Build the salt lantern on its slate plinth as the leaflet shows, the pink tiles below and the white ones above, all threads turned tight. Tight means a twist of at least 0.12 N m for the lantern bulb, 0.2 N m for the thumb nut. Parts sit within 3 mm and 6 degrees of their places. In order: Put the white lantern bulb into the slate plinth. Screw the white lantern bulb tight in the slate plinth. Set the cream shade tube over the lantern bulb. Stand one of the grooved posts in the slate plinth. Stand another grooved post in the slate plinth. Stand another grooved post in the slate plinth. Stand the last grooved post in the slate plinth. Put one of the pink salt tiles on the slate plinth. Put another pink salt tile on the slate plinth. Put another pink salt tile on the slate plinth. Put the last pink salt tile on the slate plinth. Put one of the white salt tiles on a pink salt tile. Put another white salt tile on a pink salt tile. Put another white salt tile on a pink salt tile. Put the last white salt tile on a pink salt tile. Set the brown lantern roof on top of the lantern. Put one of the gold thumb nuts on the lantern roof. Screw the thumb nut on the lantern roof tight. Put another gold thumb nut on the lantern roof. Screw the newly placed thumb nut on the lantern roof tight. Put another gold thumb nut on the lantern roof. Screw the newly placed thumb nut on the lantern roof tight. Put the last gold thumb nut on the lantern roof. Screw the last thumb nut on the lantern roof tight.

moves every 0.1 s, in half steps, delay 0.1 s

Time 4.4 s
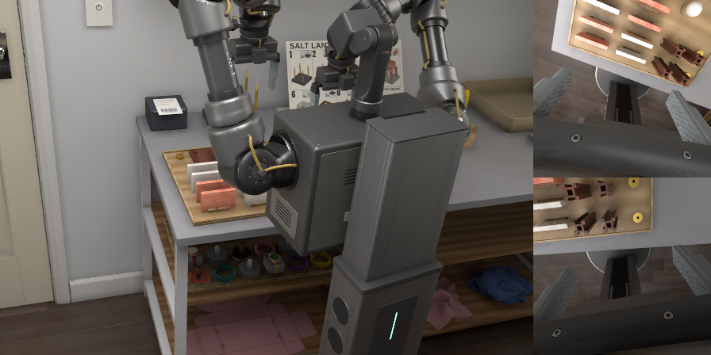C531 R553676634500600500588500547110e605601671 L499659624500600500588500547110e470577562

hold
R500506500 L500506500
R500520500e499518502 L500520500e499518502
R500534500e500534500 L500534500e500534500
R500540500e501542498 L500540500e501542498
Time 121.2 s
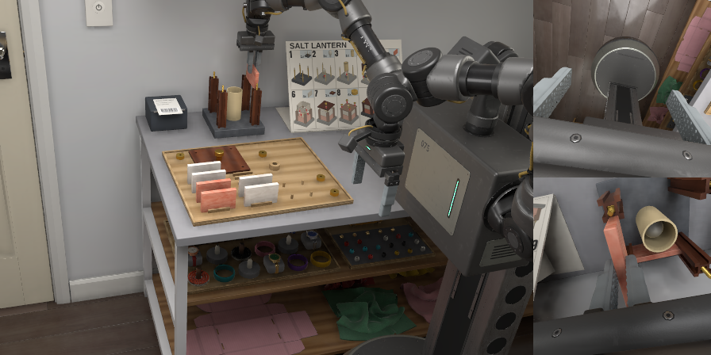C531 R499695742499600504405500468011e554618699 L563668524500600500466500594110e620586488

hold
hold
hold
hold
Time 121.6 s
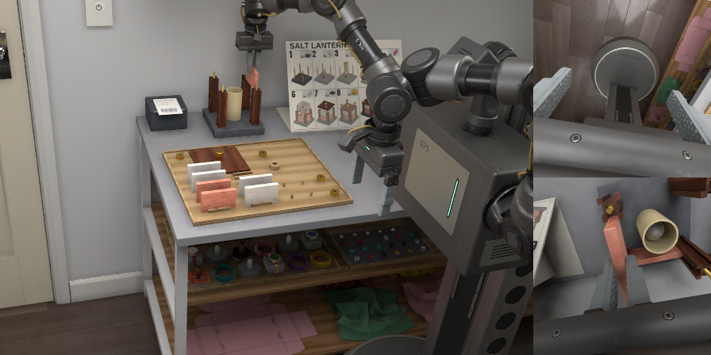C531 R498695743500600500405500468011e551620699 L563668525500600500466500594110e620586488

hold
R500522500
R500544500
R500570500
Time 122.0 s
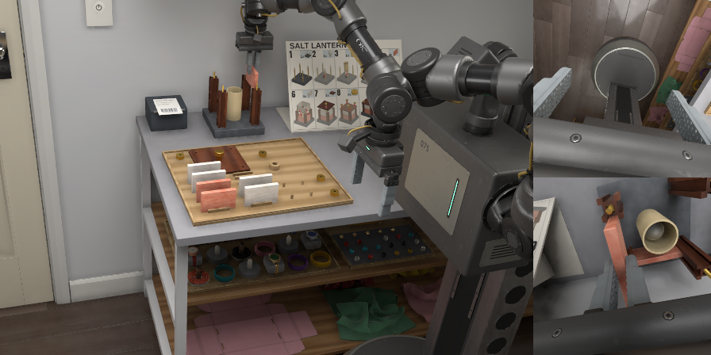C531 R498697742500600500405500468011e551621699 L563668524500600500466500594110e620586488

R500588500
R500594500
R500584500
R501560498
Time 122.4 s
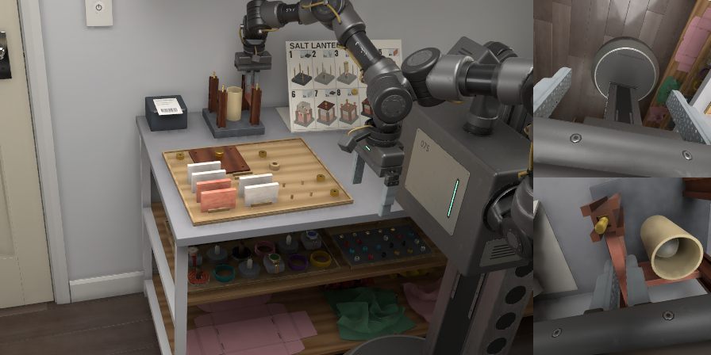C531 R498715743500600500405500468011e552629706 L563668525500600500466500594110e620586487

R501536498
R500514500
R500506500500500500510
R500502500500500500509
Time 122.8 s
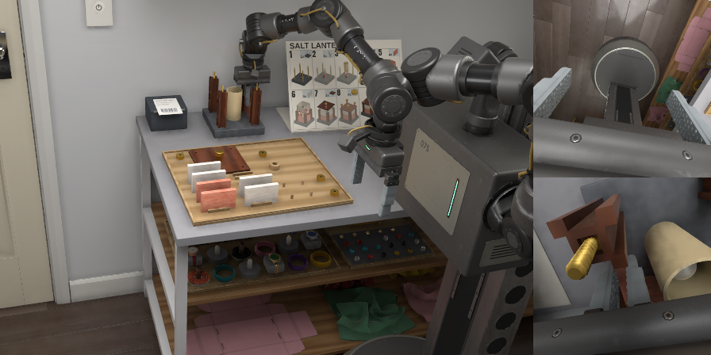C531 R498724743500600500405500468011e552634709 L563668525500600500466500594110e620586487

hold
hold
hold
hold
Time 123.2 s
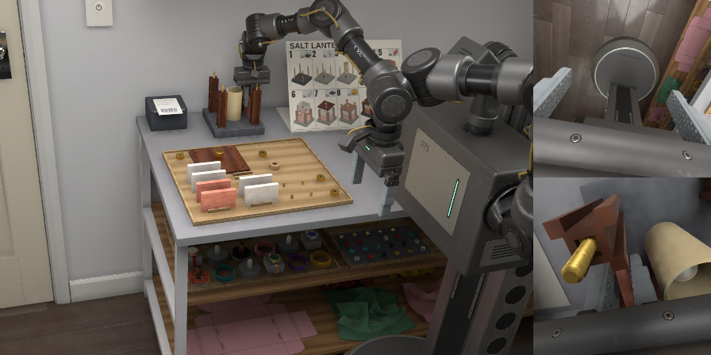C531 R498725743500600500405500468020e552634709 L563668525500600500466500594110e620586487

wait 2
R500476500
R501450498
R500416497
R499394492500498500500
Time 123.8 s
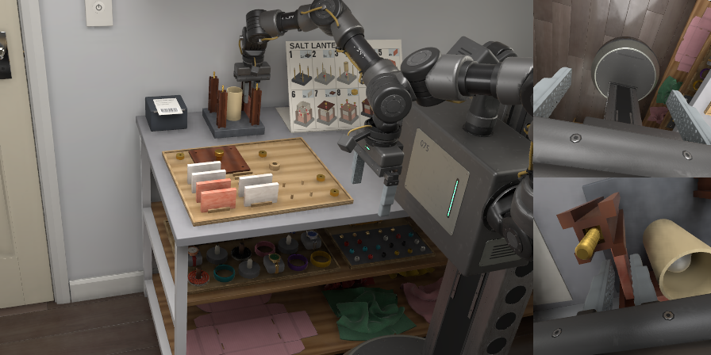C531 R498720743500600500405500468020e552632707 L562668525500600500466500594110e620586488

R496392472500490500500
R494410449498480499500
R488442420498470499500
R484472397500462500500
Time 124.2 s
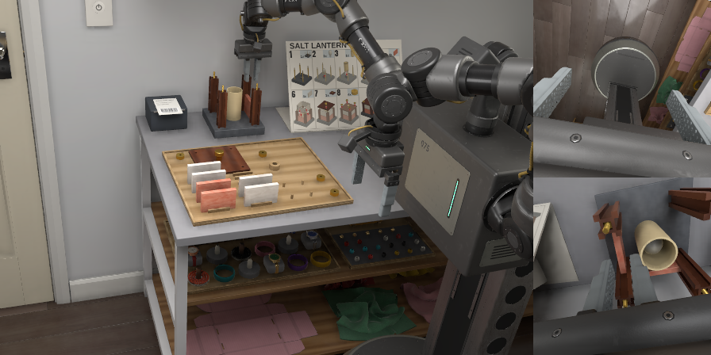C531 R498699737500600500408500461020e553619699 L563668524500600500466500594110e620586488

R482496383500456500500
R483510378500454500510
R481518374498452499500
R481518374498452499500e487492480
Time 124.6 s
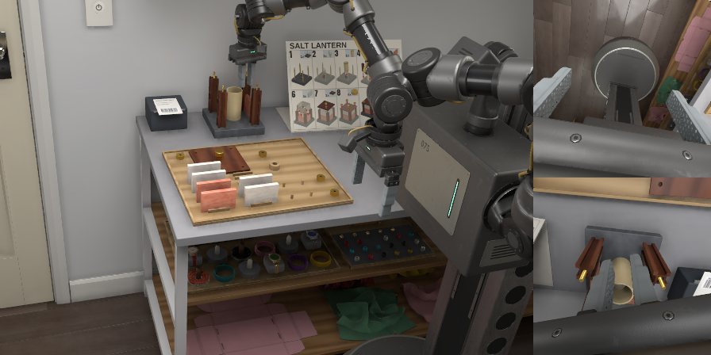C531 R494696713500600501425500434020e556611693 L563668524500600500466500594110e620586488

R481518374498452499500e481500485
R481518374499454502500e474508488
R483520375499454502500e465516486
R481520377497454500500e460516477
